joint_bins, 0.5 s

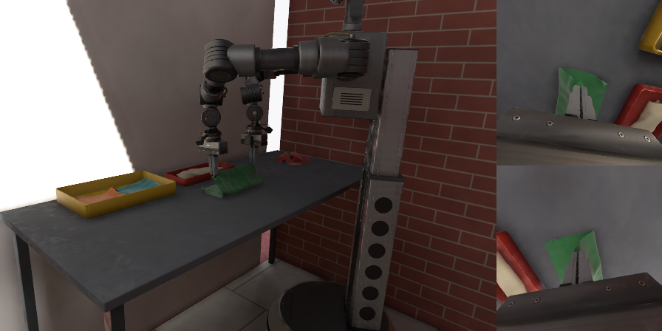R joints 87 12 -117 113 -62 -12 127, 393 -87 95, -3 6 -100, -87 48 6, 2. L joints 88 12 -117 87 -63 4 46, 511 124 94, -7 0 -100, 87 -48 -6, 2. Torso joints 806. Base. Camera 178 1352 448, 16 -96 -25, -98 -17 4

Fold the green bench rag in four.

121 137 120 101 144 141 92 0 116 106 120 77 129 148 106 0 126 128 128 128
